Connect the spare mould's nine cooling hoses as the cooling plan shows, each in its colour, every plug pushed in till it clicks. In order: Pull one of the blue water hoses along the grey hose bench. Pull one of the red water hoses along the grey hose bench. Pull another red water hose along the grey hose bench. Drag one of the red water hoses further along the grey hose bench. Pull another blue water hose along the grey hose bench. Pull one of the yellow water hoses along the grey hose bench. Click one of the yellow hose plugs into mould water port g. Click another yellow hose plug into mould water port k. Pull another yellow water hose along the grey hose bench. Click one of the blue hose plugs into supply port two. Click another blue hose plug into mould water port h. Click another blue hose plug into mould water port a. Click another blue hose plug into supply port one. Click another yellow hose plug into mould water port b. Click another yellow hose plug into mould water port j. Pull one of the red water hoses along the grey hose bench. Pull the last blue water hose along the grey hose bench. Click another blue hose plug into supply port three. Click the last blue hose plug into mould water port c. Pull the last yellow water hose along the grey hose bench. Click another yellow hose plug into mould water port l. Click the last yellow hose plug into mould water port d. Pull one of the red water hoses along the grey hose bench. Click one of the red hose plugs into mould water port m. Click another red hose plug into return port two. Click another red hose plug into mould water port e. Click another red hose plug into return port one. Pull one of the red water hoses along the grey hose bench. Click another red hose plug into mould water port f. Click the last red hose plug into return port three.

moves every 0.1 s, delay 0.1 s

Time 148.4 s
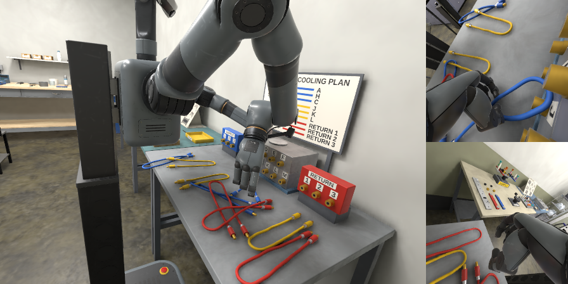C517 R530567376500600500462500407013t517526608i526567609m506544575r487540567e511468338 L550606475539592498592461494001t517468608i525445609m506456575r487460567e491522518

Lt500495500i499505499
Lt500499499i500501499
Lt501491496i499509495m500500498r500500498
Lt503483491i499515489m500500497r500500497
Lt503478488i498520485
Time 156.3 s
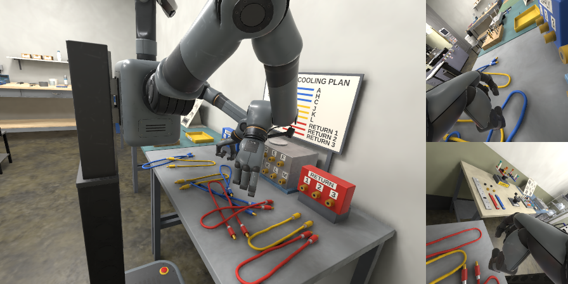C517 R530567376500600500462500407013t517526608i526567609m506544575r487540567e511468338 L521596498500600500582500443013t517474608i526434609m506456575r487459566e483513533

L502501505501518500500
L502502505500518500500
L503501505500518500500
L503501505500518500500
L502502505500518500500
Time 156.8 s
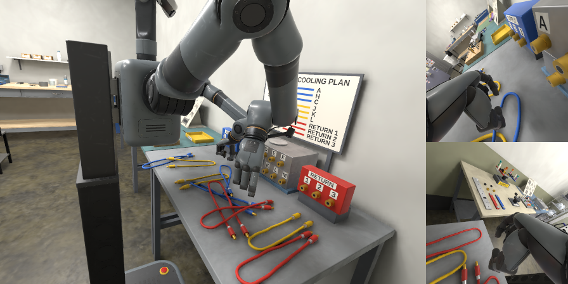C517 R530567376500600500462500407013t517526608i526567609m506544575r487540567e511468338 L523597501500600500558500419013t517474608i526434609m506456575r487459566e483509533

L503502505500518500500
L503501506500518500500
L502501506500517500500
L503501505500517499500
L503501505500518499500
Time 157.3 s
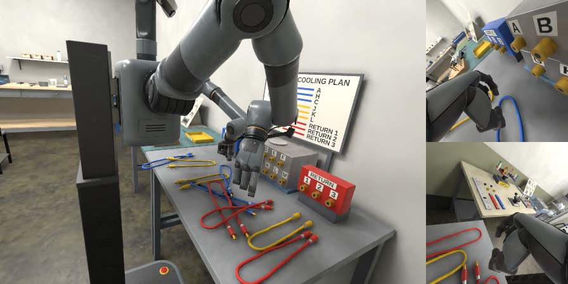C517 R530567376500600500462500407013t517526607i526567609m506544575r487540567e511468338 L524598504500600500527500404013t517474608i526434609m506456575r487459566e481504535

L502502505500518500500
L502501504501515500500
L502500504501511500500
L501501503500509500500
L501501502500508500500
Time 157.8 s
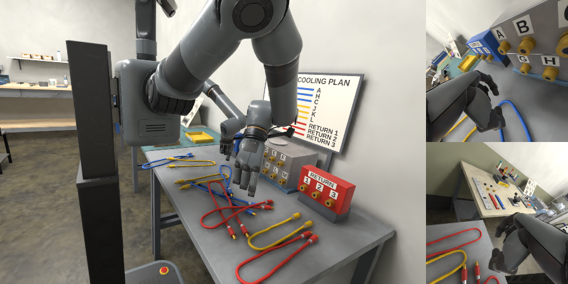C517 R530567376500600500462500407013t517526608i526567609m506544575r487540567e511468338 L525599506500600500499500400013t517474608i526434609m506456575r487459566e479501537

L501500502500505500500
hold
hold
hold
L498505502
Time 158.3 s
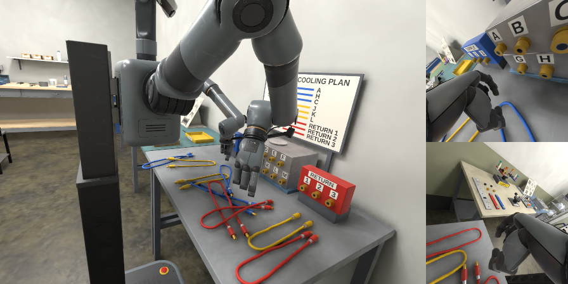C517 R530567376500600500462500407013t517526608i526567609m506544575r487540567e511468338 L525599507500600500493500400013t517474608i526434609m506456575r487459566e478501538

L497511505
L495519509
L494523510
L496521507
L498518504
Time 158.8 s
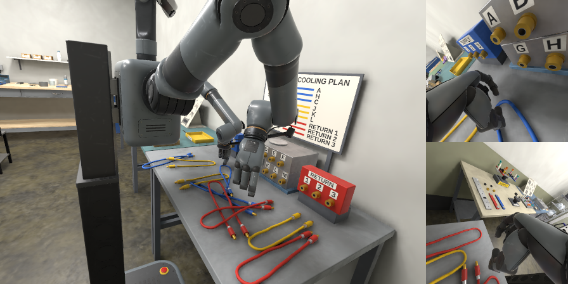C517 R530567376500600500462500407013t517526608i526567609m506544575r487540567e511468338 L523609511500600500493500400013t517474608i526434609m506456575r487459566e478506538

L500514501
L500511500
hold
hold
L499504500
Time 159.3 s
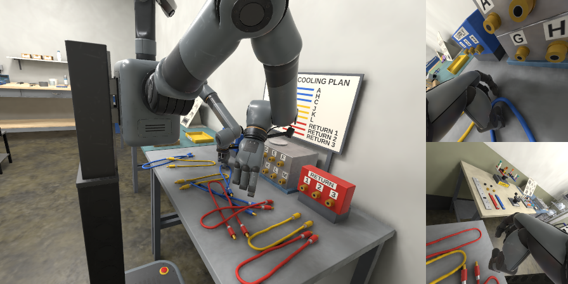C517 R529567376500600500462500407013t517526608i526567609m506544575r487540567e511468338 L523612511500600500493500400012t517474607i526434608m506456575r487459566e478508538

hold
Lt500499501i500502501
Lt500496501i499504501
hold
Li499504500
Lt500498500i499505500
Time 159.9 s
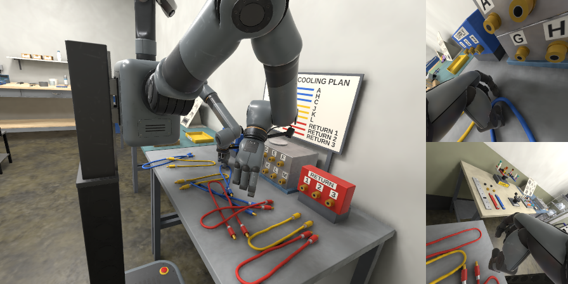C517 R529567376500600500462500407013t517526608i526567609m506544575r487540567e511468338 L523612511500600500493500400007t517471607i525437609m506456575r487459566e478508538

hold
Lt500498501i500504501
L499504500t500498501i500504501
Lt500498501i500504501
Lt500497501i500504501
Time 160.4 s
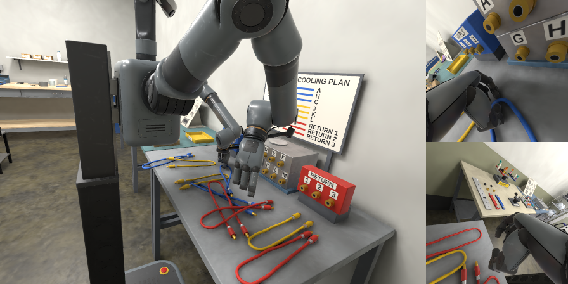C517 R529567376500600500462500407013t517526608i526567609m506544575r487540567e511468338 L523612511501600500493500400002t517468607i525443608m506456575r487459566e478508538

Lt500497501i500504501
Lt500496501i500504501
Li500503500
Lt501500500i500501500
Lt501492496i499508495m500500499r500500499
Lt502485493i499514491m500500497r500500497
Lt503479489i498519486
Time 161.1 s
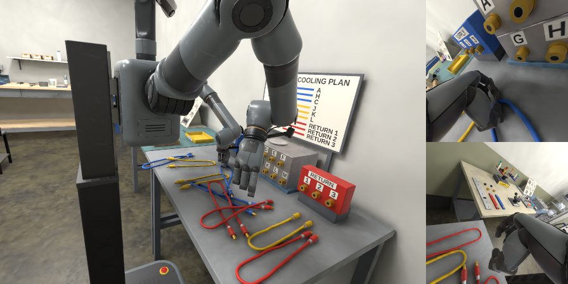C517 R529567376500600500462500407013t517526608i526567609m506544575r487540567e511468338 L523612511501600500493500400000t517466607i525447608m506456574r487459566e478508538

Lt503481490i499517488m500500497r500500497
Lm500500497r500500497
Lm500500497
Lm500500497r500500497
Lm500500497
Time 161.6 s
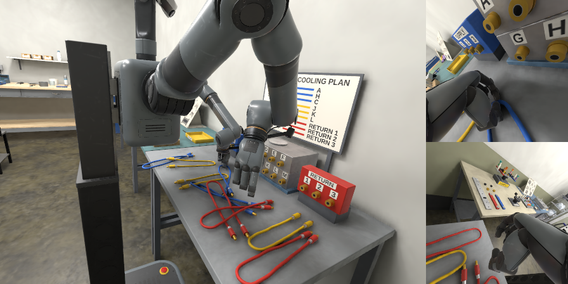C517 R529567376500600500462500407013t517526608i526567609m506544575r487540567e511468338 L523613511500600500494500400000t518464606i524448607m506456569r487459561e478508538

Lm500500497r500499497
L499502500m500500497
L499499500502501500500m500500497r500499498
L499494499504501500500r500499498
L500488499505500500500t503481490i499517488m500499498
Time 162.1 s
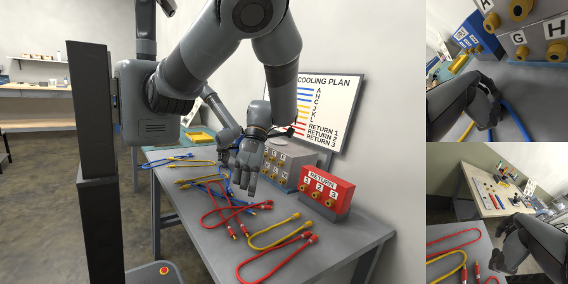C517 R530567376500600500462500407013t517526608i526567609m506544575r487540567e511468338 L523612511500600502493502400000t518464607i524448608m506456565r487458557e479508537

L500482498507500499500i499518488
L499477496509500499500
L499471493510500499500t503481489i499518487
L500466490511500499500t503480489i498518487
L501463489511500499500
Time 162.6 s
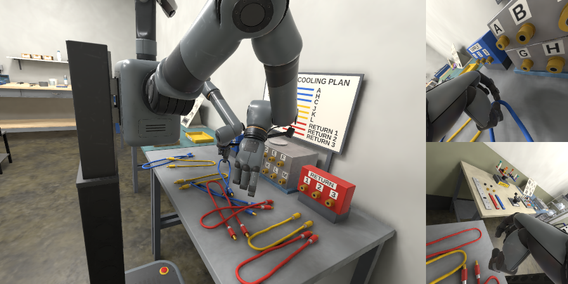C517 R530567376500600500462500407013t517526608i526567609m506544575r487540567e511468338 L523599509502598518493518402000t518464607i524448609m506455563r486457556e484501532

L501461488512500499500e512477480
L500461488512500499500i498519486e514468471
L500461488512500499500t503480488e512463467
L500461489512500499500e509464464
L500461489512500499500e505463463
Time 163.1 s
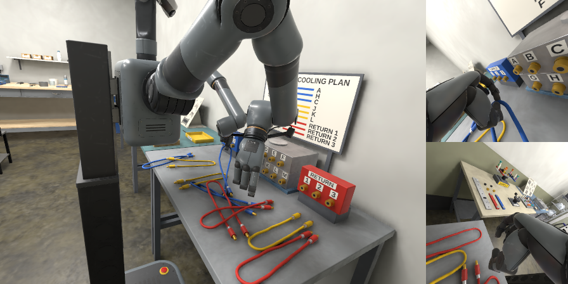C517 R530567376500600500462500407013t517526608i526567609m506544575r487540567e511468338 L524577504503592539493539408000t517464608i524448609m506455563r486457556e490484517

L500461489511500499500e501463463
L500461490510499499500e496463463
L500461490509499499500e492464464
L500461489508500500500e488465465
L499461490507500500500e483466466
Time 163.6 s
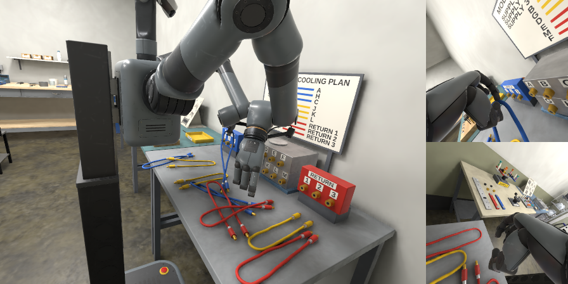C517 R530567376500600500462500407013t517526608i526567609m506544575r487540567e511468338 L524555498505583556494556417000t517464608i524448609m506455563r486457556e488463497

L499461490507500500500e480468467
L498461490506500500500e477469468
L498461490505500499500e474471469
L499462490505500499500e474476473
L499464491505499500500e479483483
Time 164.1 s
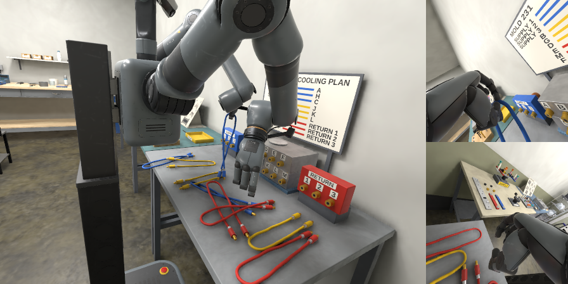C517 R530567376500600500462500407013t517526607i526567609m506544575r487540567e511468338 L524533493505576565494565425000t517464608i524448609m506455563r486457556e476447480

L499468493505499500500
L499473495504500499500
L500480496503500499500
L500485496502500500500
L500489497502500500500
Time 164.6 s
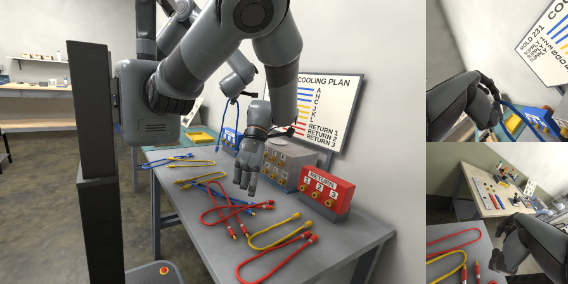C517 R530567376500600500462500407013t517526607i526567609m506544575r487540567e511468338 L524518490505571570495571429000t517464608i524448609m506455563r486457556e469442477

L499492498
L499496499
hold
L500500500
hold
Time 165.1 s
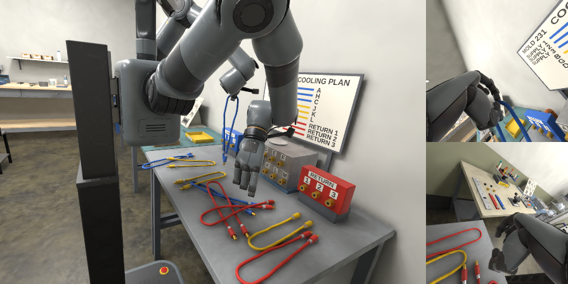C517 R530567376500600500462500407013t517526608i526567609m506544575r487540567e511468338 L523516489505570572495572430000t517464608i524448609m506455563r486457556e468441476

hold
hold
Lt503479488
hold
hold
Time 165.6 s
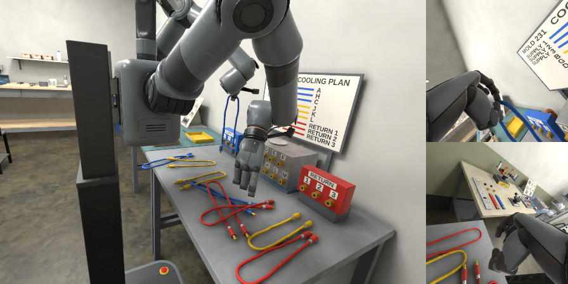C517 R530567376500600500462500407013t517526607i526567609m506544575r487540567e511468338 L524516489505570572495572430000t517464608i524448609m506455563r486457556e468441476

hold
hold
hold
hold
hold
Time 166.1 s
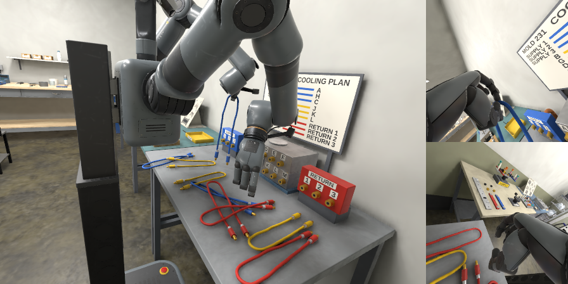C517 R530567376500600500462500407013t517526608i526567609m506544575r487540567e511468338 L523516489505570572495572430000t517464608i524448609m506455563r486457556e468441476

hold
hold
hold
hold
hold
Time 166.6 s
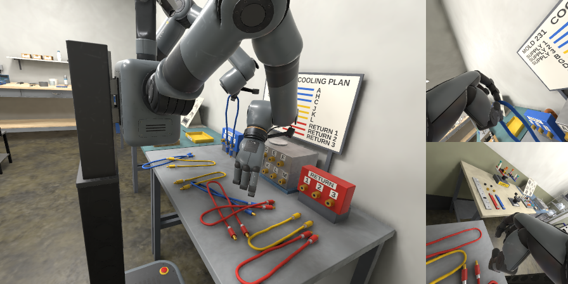C517 R530567376500600500462500407013t517526607i526567609m506544575r487540567e511468338 L524516489505570572495572430000t517464608i524448609m506455563r486457556e468441476

hold
hold
hold
hold
hold
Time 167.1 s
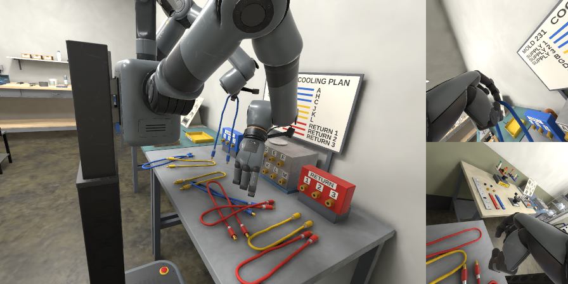C517 R530567376500600500462500407013t517526607i526567609m506544575r487540567e511468338 L523516489505570572495572430000t517464608i524448609m506455563r486457556e468441476

hold
hold
hold
hold
hold
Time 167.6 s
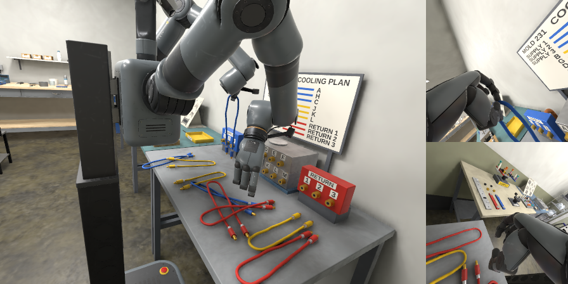C517 R530567376500600500462500407013t517526607i526567609m506544575r487540567e511468338 L524516489505570572495572430000t517464608i524448609m506455563r486457556e468441476

hold
hold
hold
hold
hold
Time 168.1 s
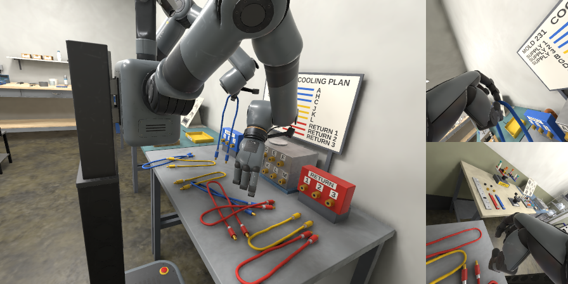C517 R530567376500600500462500407013t517526608i526567609m506544575r487540567e511468338 L523516489505570572495572430000t517464608i524448609m506455563r486457556e468441476

hold
hold
hold
hold
hold
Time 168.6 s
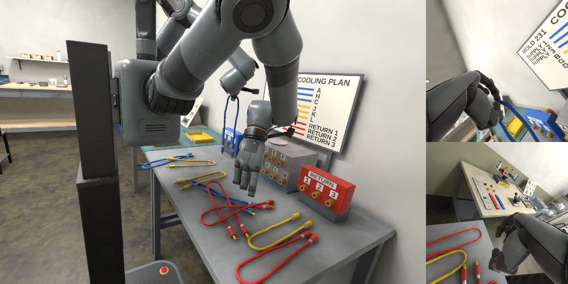C517 R530567376500600500462500407013t517526607i526567609m506544575r487540567e511468338 L524516489505570572495572430000t517464608i524448609m506455563r486457556e468441476

hold
hold
hold
hold
L500499502500499500500
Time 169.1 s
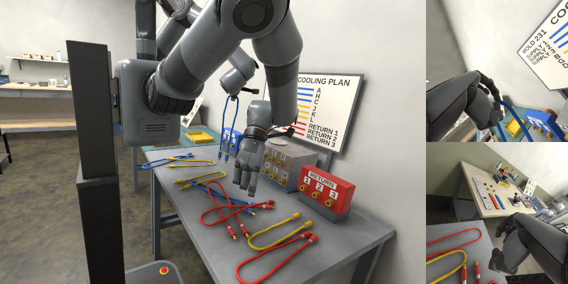C517 R530567376500600500462500407013t517526607i526567609m506544575r487540567e511468338 L524516489505570572495572430000t517464608i524448609m506455563r486457556e468441476

L499500503499498500500
L498500505498497500500
L498500507498495500500
L497500510497493500500
L497500512497492499500
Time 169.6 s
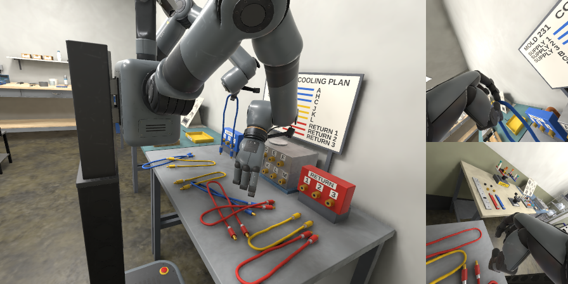C517 R530567376500600500462500407013t517526608i526567609m506544575r487540567e511468338 L523516492501572570500570428000t517464608i524448609m506455563r486457556e469441479

L496501515496490499500
L495501517495488499500
L494501520494486499500
L494501522493484499500
L493501524493483499500
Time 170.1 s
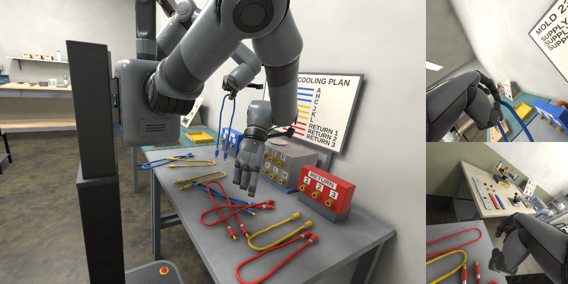C517 R530567376500600500462500407013t517526607i526567609m506544575r487540567e511468338 L519517500488578561519562424000t517464608i524448609m506455563r486457556e470442489

L493502524493484499500e499501519
L493502524493484498500
L492501524494483497500
L492501525494483497500
L492501525494483496500
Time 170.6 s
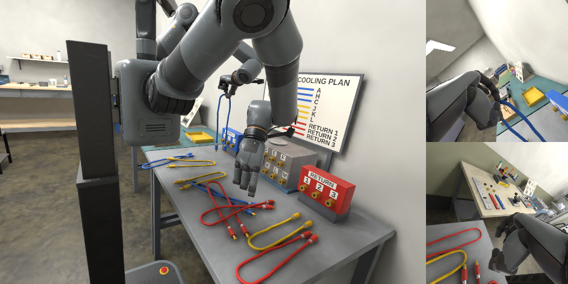C517 R530567376500600500462500407013t517526608i526567609m506544575r487540567e511468338 L514518513474586544546551427000t517464608i524448609m506455563r486457556e468443501

L492501524494483496500
L492501524495484496500
L492501524495484495500
L492501524495483495500
L492502525495483495500e491503518
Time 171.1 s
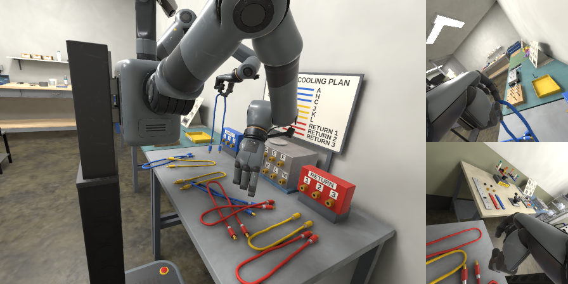C517 R530567376500600500462500407013t517526607i526567609m506544575r487540567e511468338 L509519526471592526571539441000t517464608i524448609m506455563r486457556e464446513

L491502525496483494500
L491501524496483494500
L491501524497484494500
L491502524497484494500
L491502524497484493500e485509522
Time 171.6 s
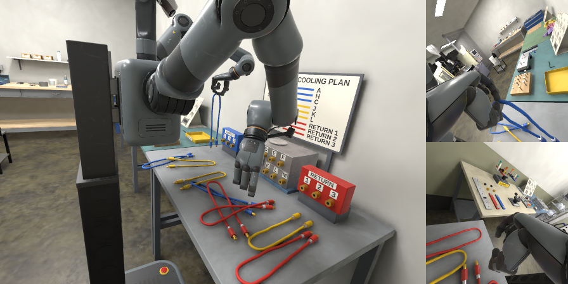C517 R530567376500600500462500407013t517526608i526567609m506544575r487540567e511468337 L503520539476596511590526465000t517464608i524448609m506455563r486457556e457448524

L491502524498483493500e484510524
L491501523499483493500e484510522
L490501523499484493500e483510520
L490502523499484493500e481513521
L491502523500483493500e481514521
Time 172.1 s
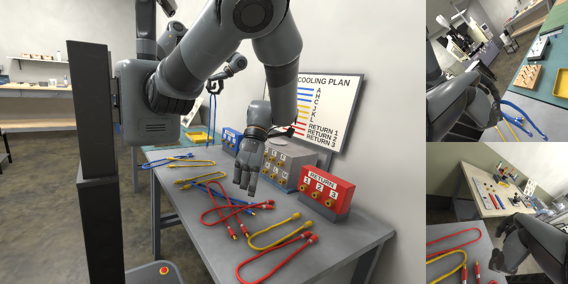C517 R530567376500600500462500407013t517526607i526567609m506544575r487540567e511468338 L498522551488599502599512496000t517464608i524448609m506455563r486457556e446454535

L491502523500483493500e481515519
L491502523500484493500e481515517
L491502522501484493500e481515516
L491501519501486494500e483513514
L492501517501488495500e485513511
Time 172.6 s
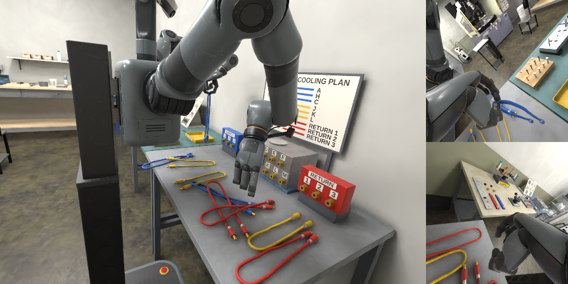C517 R530567376500600500462500407013t517526608i526567609m506544575r487540567e511468338 L493523563501600502596499527000t517464608i524448609m506455563r486457556e436462544

L494501514501489496500e488512509
L495501512501490496500i499519485
L497500509501493497500
L497500507501495498500
L498500505501496498500e495506504
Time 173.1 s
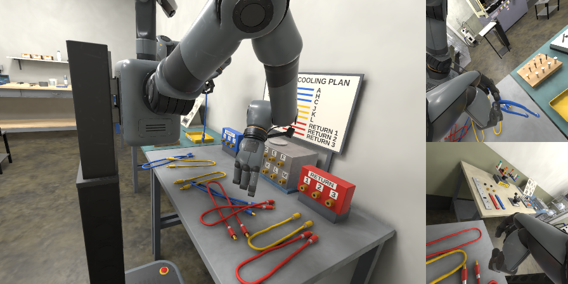C517 R530567376500600500462500407013t517526608i526567609m506544575r487540567e511468338 L490524570507600504590492544000t517464608i524448609m506455563r486457556e431466547

L499500503e496507504
L499500502500499499500
hold
hold
hold
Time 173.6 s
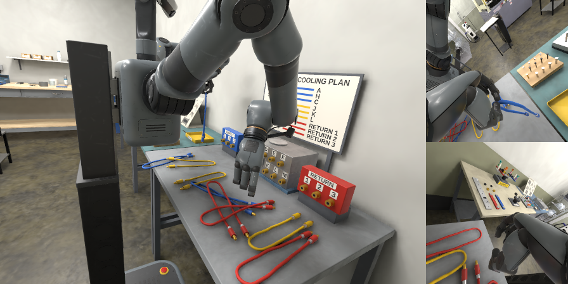C517 R530567376500600500462500407013t517526608i526567609m506544575r487540567e511468338 L489524572509599505588490547000t517464608i524448609m506455563r486457556e429468548

hold
hold
hold
hold
hold
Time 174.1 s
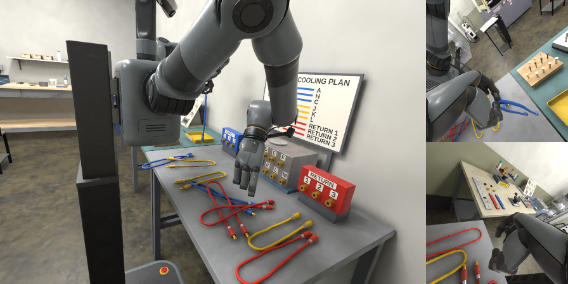C517 R530567376500600500462500407013t517526608i526567609m506544575r487540567e511468338 L489524572509599505588490546000t517464608i524448609m506455563r486457556e429468548

hold
hold
hold
hold
hold
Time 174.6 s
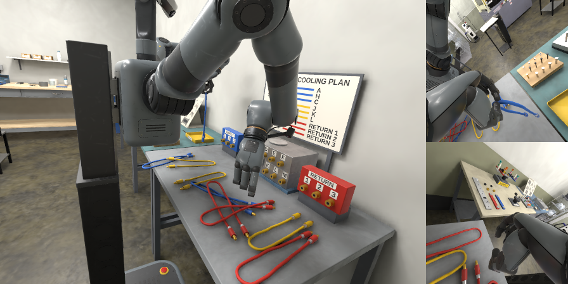C517 R530567376500600500462500407013t517526607i526567609m506544575r487540567e511468338 L489524572509599505588490546000t517464608i524448609m506455563r486457556e429468548

hold
hold
hold
hold
hold
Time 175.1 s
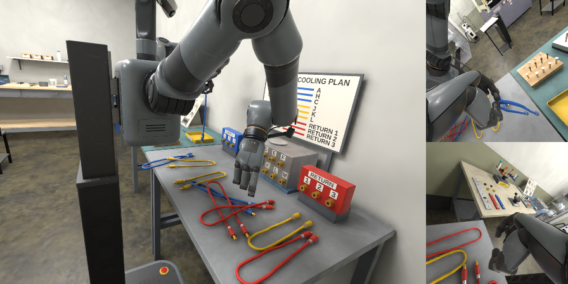C517 R530567376500600500462500407013t517526608i526567609m506544575r487540567e511468338 L489524572509599505588490546000t517464608i524448609m506455563r486457556e429468548

hold
hold
hold
hold
hold
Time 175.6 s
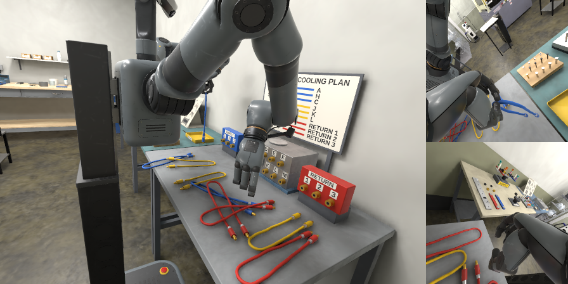C517 R530567376500600500462500407013t517526608i526567609m506544575r487540567e511468338 L489524572509599505588490546000t517464608i524448609m506455563r486457556e429468548

hold
hold
hold
hold
hold
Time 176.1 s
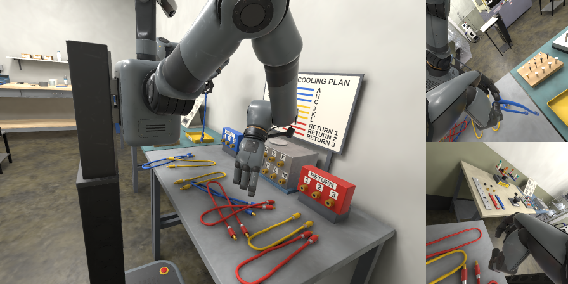C517 R530567376500600500462500407013t517526608i526567609m506544575r487540567e511468338 L489524572509599505588490546000t517464608i524448609m506455563r486457556e429468548

hold
hold
hold
hold
hold
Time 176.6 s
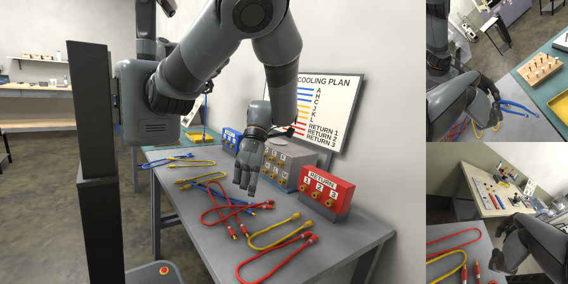C517 R530567376500600500462500407013t517526608i526567609m506544575r487540567e511468338 L489524572509599505588490546000t517464608i524448609m506455563r486457556e429468548

hold
hold
hold
hold
hold
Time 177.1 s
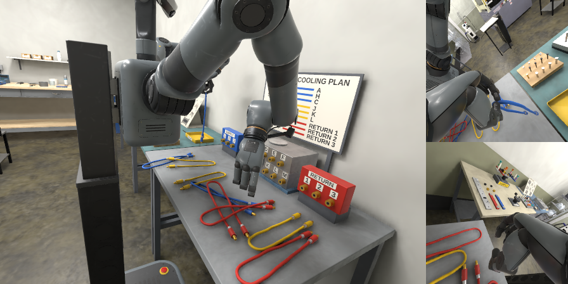C517 R530567376500600500462500407013t517526608i526567609m506544575r487540567e511468338 L489524572509599505588490546000t517464608i524448609m506455563r486457556e429468548

hold
hold
L501500497
L502502495500502500500
L504504491500504500500
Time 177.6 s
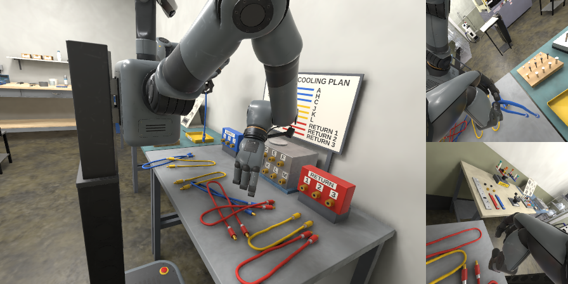C517 R530567376500600500462500407013t517526608i526567609m506544575r487540567e511468338 L490524571509599505588490546000t517464608i524448609m506455563r486457556e430468548

L504506486500505500500
L500512483500505500500
L493517482500504500500
L483522484500503500500
L475526487499502500500
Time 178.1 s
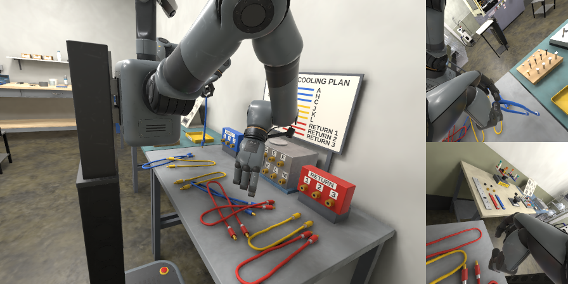C517 R530567376500600500462500407013t517526608i526567609m506544575r487540567e511468338 L489531563509599505592490538000t517464608i524448609m506455563r486457556e426469549

L471529488499501501500
L469529489
L468530489e470521505
L469529489e471522503
L468529489499500501500e472518500
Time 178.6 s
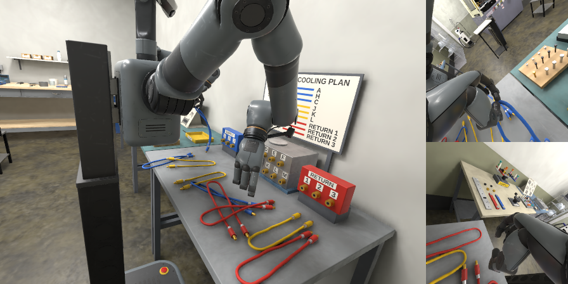C517 R530567376500600500462500407013t517526607i526567609m506544575r487540567e511468338 L473547555508600504592491537000t517464608i524448609m506455563r486457556e410479550

L467528489
L467528489499500502500
L468528488
L469529489
L470531490500499501500
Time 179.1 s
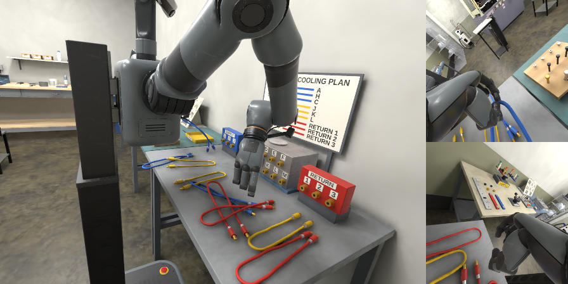C517 R530567376500600500462500407013t517526608i526567609m506544575r487540567e511468337 L455563548507600503593493537000t517464608i524448609m506455563r486457556e395486547

L472533490499499502500
L474534491499500502500
L476536492
L478537492499500502500
L479538492
